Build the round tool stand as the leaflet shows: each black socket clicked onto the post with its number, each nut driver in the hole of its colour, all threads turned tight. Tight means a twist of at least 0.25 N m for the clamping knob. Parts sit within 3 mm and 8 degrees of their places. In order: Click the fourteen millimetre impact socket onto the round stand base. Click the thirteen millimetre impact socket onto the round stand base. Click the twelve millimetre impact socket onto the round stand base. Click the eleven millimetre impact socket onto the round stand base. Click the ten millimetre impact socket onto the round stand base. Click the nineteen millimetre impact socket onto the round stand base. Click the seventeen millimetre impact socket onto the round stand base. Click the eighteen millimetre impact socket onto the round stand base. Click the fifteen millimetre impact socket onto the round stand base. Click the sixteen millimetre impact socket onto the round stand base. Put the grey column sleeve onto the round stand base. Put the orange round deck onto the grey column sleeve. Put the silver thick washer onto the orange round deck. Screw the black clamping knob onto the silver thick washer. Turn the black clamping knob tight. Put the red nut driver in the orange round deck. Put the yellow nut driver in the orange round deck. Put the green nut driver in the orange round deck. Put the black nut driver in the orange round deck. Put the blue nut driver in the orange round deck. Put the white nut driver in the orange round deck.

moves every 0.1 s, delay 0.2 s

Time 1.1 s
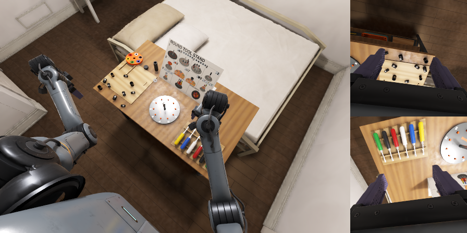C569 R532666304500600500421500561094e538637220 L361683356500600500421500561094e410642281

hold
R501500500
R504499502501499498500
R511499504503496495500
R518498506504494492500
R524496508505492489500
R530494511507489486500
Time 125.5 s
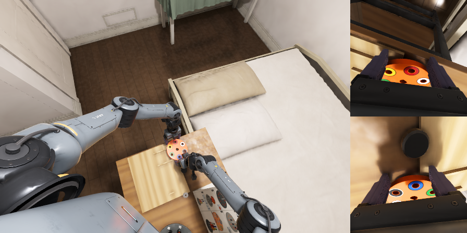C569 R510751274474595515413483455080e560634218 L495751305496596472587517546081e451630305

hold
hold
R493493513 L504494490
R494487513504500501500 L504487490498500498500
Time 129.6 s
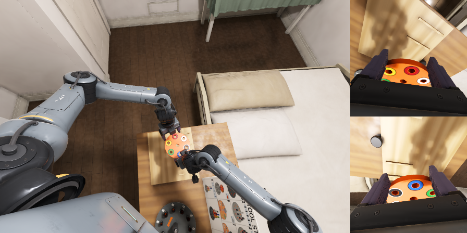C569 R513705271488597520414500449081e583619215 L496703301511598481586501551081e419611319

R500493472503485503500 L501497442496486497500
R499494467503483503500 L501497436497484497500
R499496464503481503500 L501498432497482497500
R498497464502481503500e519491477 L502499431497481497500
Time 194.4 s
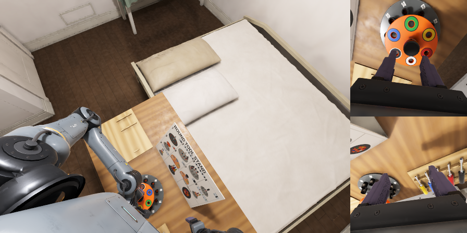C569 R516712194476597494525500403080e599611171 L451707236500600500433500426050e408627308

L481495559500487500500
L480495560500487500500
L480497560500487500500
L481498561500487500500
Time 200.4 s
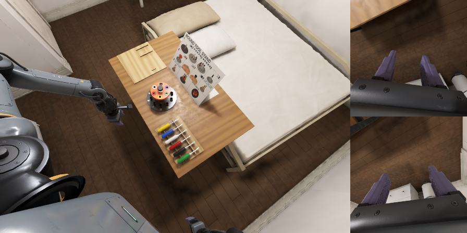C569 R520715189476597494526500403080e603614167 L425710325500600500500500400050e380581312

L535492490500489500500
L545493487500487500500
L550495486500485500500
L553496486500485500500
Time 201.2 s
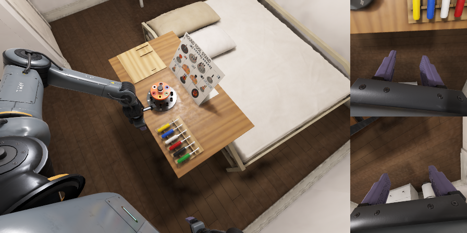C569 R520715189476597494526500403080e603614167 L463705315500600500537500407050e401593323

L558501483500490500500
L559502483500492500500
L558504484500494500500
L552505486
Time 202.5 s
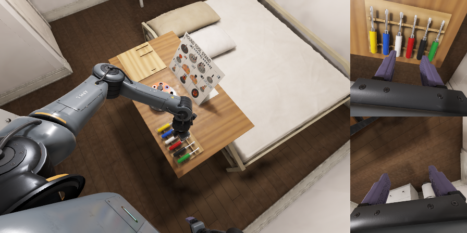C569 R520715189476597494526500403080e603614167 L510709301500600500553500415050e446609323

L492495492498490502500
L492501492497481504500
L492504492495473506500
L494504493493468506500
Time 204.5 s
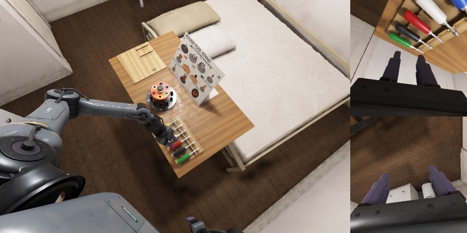C569 R520715189476597494526500403080e603614167 L501719291551583477540500592034e399622304

L499511498500470491500
L498513498501470491500
L498516498502470491500
L498518499503471492500
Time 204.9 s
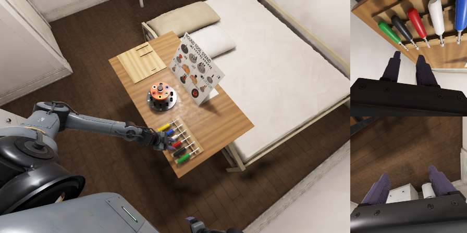C569 R520715189476597494526500403080e603614167 L500723290566575503495500600034e392628291

L498521499503474493500
L498523498503478495500
L499521498503485497500
L500518498502492499500
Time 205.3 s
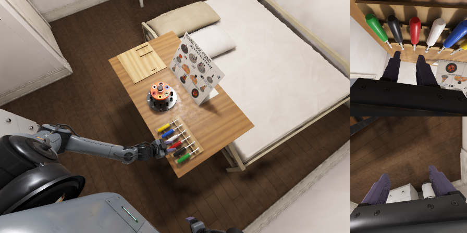C569 R520715189476597494526500403080e603614167 L499732290567567533455501589034e395639273

L500510500
hold
L500500500500500500500
L501500499
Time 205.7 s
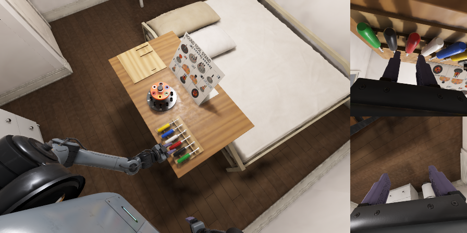C569 R520715189476597494526500403080e603614167 L499738290564565541446500584034e399642268

hold
hold
L500510501500499500500
L500521501501498500500
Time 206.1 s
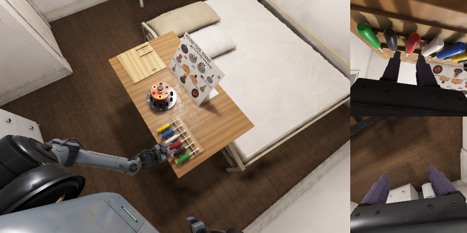C569 R520715189476597494526500403080e603614167 L499738290564565541446500584034e399642268

L501524500501498499500
L500522500500499500466e516507496
L499513501
L500504501500500500500
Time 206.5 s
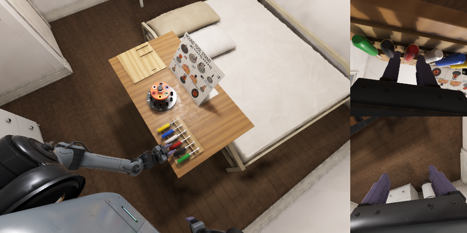C569 R520715189476597494526500403080e603614167 L499746290564564543444500583034e406646265

hold
hold
hold
L500498499
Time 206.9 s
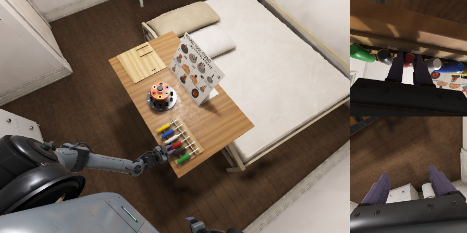C569 R520715189476597494526500403080e603614167 L499749290563564543444500583023e407646265

L500492499
L500484499
L500476502
L499470503500501500500
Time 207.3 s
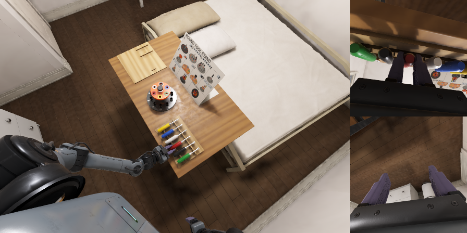C569 R520715189476597494526500403080e603614167 L499746290563564543444500583023e404645266

L498463506499503502500
L497458509497505504500
L495456517496508506500e474470538
L494456522495510509500
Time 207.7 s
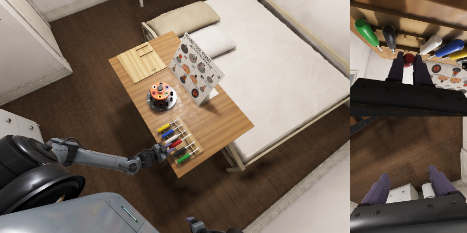C569 R520715189476597494526500403080e603614167 L498732292563567540446500584023e393638273

L493461524494512511500
L492468523494512511500
L492474524495512511500
L492478524496512511500
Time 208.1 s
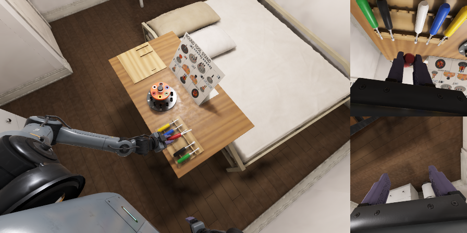C569 R520715189476597494526500403080e603614167 L495714300558578525460500592023e386623291

L492481524496512512500
L491483525496512512500
L490483527497512513500
L489484529498513515500
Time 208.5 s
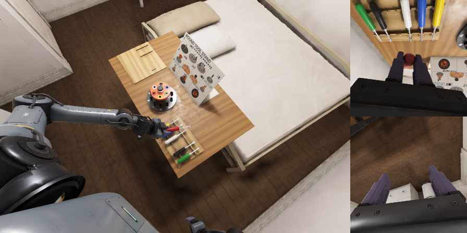C569 R520715189476597494526500403080e603614167 L492704310547588511478499597023e388614303

L489484532498515516500
L488484534498516517500
L487483537500517519500e538494526
L486484538502518521500e542486529
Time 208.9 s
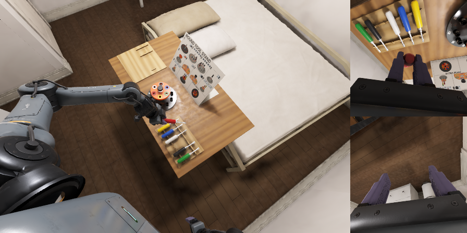C569 R520715189476597494526500403080e603614167 L487697323528596501499499600023e398611313

L487485538503518520500e541480528
L488487537504517518500e538475526
L488489535505517517500e536470524
L487490536506517517500e536466522
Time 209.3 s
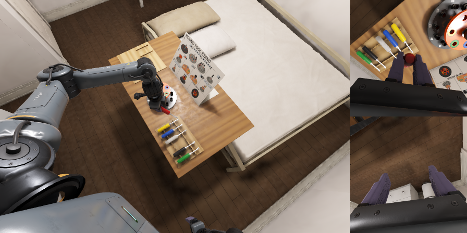C569 R520715189476597494526500403080e603614167 L481691339499600501526499596023e414603324

L486490540508518518500e536469517
L485490544511520519500e534474512
L485491546513521519500e533475509
L484493547515521518500e530476507
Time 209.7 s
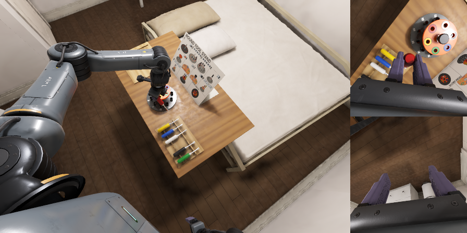C569 R520715189476597494526500403080e603614167 L475686356475596515552500586023e429590332

L486496543515520515500e524481504
L489500535513516512500e516492501
L494507522508510507500
L498512510504505503500
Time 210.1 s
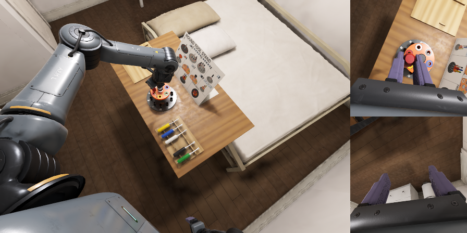C569 R520715189476597494526500403080e603614167 L468684375462581544575500566023e439582333

L499509503
hold
hold
hold
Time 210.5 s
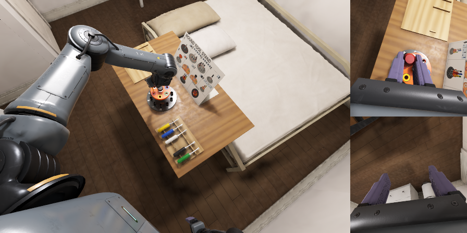C569 R520715189476597494526500403080e603614167 L467687379461577551579500561023e441584333

L500503500499500500500
L499505501
L499507501
L500509501500500499500
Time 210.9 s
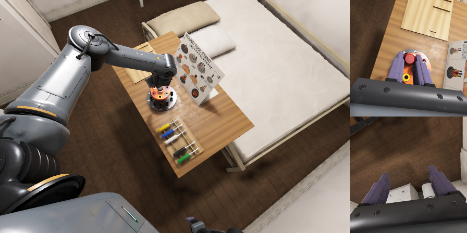C569 R520715189476597494526500403080e603614167 L467688380461577550579500561023e441585333

L501513500
L500517500
L500524499
L500527500
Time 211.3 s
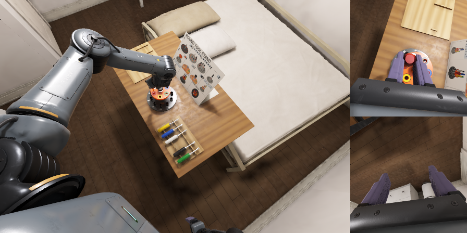C569 R520715189476597494526500403080e603614167 L467693380462578550579500561023e442588332

L500526500
L500522500
L500517499
L500512500
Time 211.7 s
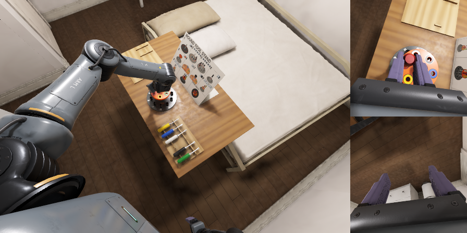C569 R520715189476597494526500403080e603614167 L467704380462578550579500561023e446596329

L501509500
L501506500
L501504499
L501503499
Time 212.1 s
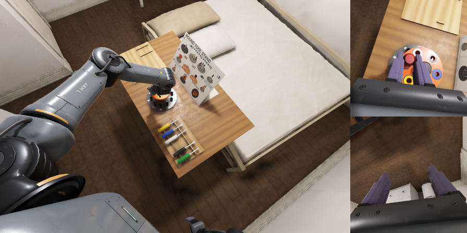C569 R520715189476597494526500403080e603614167 L466709380462577550579500561023e448599328

hold
hold
L500500499500500500500
hold
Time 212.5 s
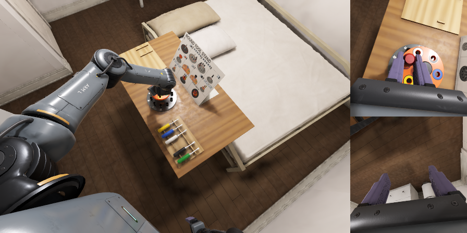C569 R520715189476597494526500403080e603614167 L467710380461577551579500561023e449599327

hold
hold
L500500500500500500511
hold
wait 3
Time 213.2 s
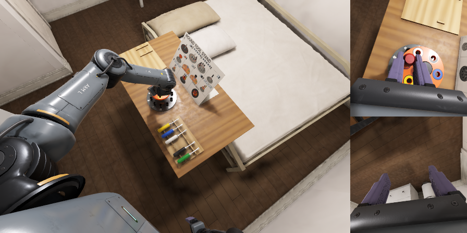C569 R520715189476597494526500403080e603614167 L466710380461577551579500561023e449599327

hold
L500497500499500499500
L501491500
L500484500499499499500
